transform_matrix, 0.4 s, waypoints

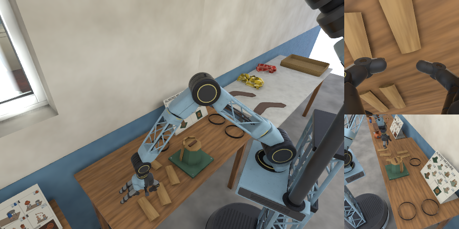R 628 367 71, 5 -7 -100, 70 71 -1, 51, tips 0 -38 160, 30 124 157, 0 36 163, -30 124 157. Base. Camera 166 912 1130, 38 -71 -59, -88 -48 2
matrix: -0.710 0.703 0.051 0.628 0.700 0.711 -0.066 0.367 -0.083 -0.011 -0.996 0.071; gripper: 0.051; thumb: 0.000 -0.038 0.160; index: 0.030 0.124 0.157; middle: 0.000 0.036 0.163; ring: -0.030 0.124 0.157
base: 0.000 0.000 0.000

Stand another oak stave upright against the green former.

matrix: -0.910 0.414 0.006 0.633 0.414 0.910 -0.004 0.389 -0.007 -0.001 -1.000 0.055; gripper: 0.052; thumb: 0.000 -0.039 0.160
